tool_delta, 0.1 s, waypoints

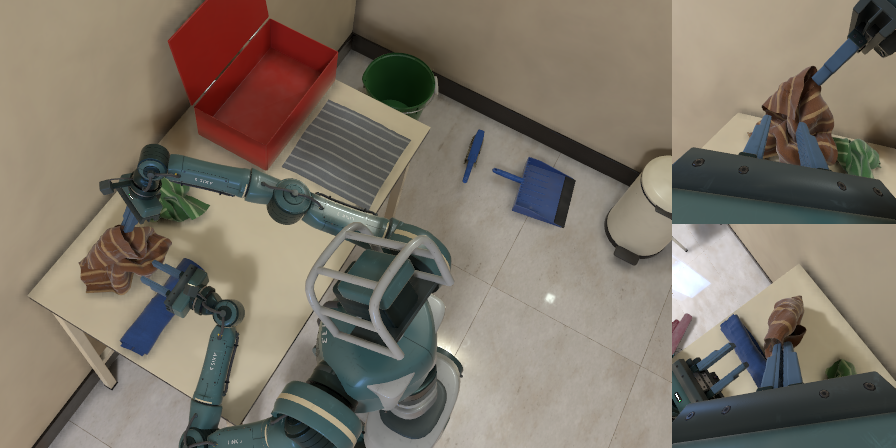R -371 1544 801, -38 88 -28, -59 0 81, 2. L -316 1611 713, -88 4 47, 47 0 88, 36. Base. Camera 1758, 6 88 47, 100 -7 0

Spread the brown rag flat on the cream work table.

R500500500499500501502 L500502505503500500497 B500500500
